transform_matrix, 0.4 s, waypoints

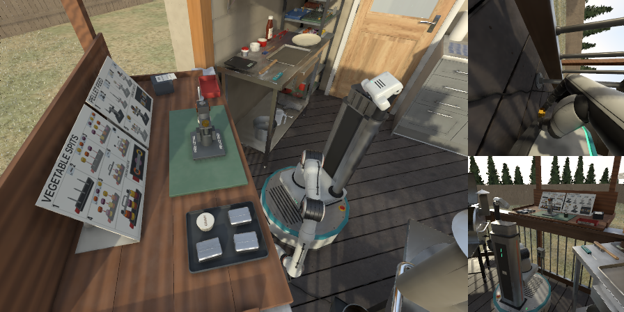R 355 193 120, -41 -61 -68, 83 -56 0, 10, tips 21 45 176, 22 88 178, 9 64 89, -15 61 80, -31 60 73. Base. Camera 819 696 1649, -25 -66 -71, -94 35 0
matrix: 0.378 0.830 -0.411 0.355 0.563 -0.558 -0.610 0.193 -0.735 -0.001 -0.678 0.120; gripper: 0.010; thumb: 0.021 0.045 0.176; index: 0.022 0.088 0.178; middle: 0.009 0.064 0.089; ring: -0.015 0.061 0.080; little: -0.031 0.060 0.073
base: 0.000 0.000 0.000

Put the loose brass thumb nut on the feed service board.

matrix: 0.377 0.830 -0.412 0.355 0.561 -0.558 -0.611 0.193 -0.737 -0.001 -0.676 0.126; gripper: 0.000; thumb: 0.021 0.049 0.175; index: 0.022 0.085 0.177; middle: 0.009 0.063 0.093; ring: -0.014 0.060 0.083; little: -0.030 0.058 0.076
